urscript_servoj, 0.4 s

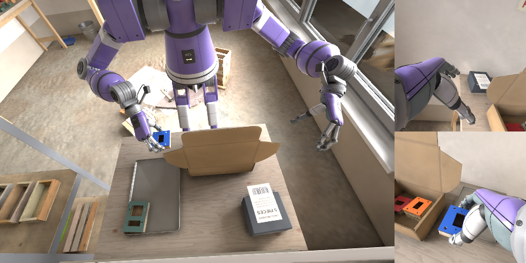R joints 12 55 -21 137 32 -58 59, 355 -140 117, -1 43 -90, 100 2 0, 67, tips 15 7 125, 24 88 126, 7 88 125, -10 43 56. L joints 1 47 28 108 83 -55 19, 435 363 191, 24 -66 -71, -96 -26 -9, 96, tips 15 12 123, 21 -106 124, 4 -106 125, -13 -107 122. Torso joints 497. Base. Camera 743 50 690, -58 -6 -81, 4 99 -10
servoj([0.2032, 0.9517, -0.3715, 2.3987, 0.5658, -1.0184, 1.0360]) # right
rq_move(77) # right
set_thumb([0.015, 0.007, 0.125]) # right
set_index([0.024, 0.088, 0.126]) # right
set_middle([0.007, 0.088, 0.125]) # right
set_ring([-0.010, 0.043, 0.056]) # right
servoj([0.0150, 0.8214, 0.4822, 1.8813, 1.4506, -0.9682, 0.3236]) # left
rq_move(0) # left
set_thumb([0.015, 0.012, 0.123]) # left
set_index([0.021, -0.106, 0.124]) # left
set_middle([0.004, -0.106, 0.125]) # left
set_ring([-0.013, -0.107, 0.122]) # left
set_torso([0.497])
set_base([0.000, 0.000, 0.0000])

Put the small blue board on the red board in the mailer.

servoj([0.4285, 0.5769, -0.6328, 2.3547, 0.3061, -1.3180, 1.0624]) # right
rq_move(117) # right
set_thumb([0.016, 0.024, 0.123]) # right
set_index([0.023, 0.080, 0.126]) # right
set_middle([0.006, 0.078, 0.124]) # right
set_base([0.000, 0.000, -0.0001])
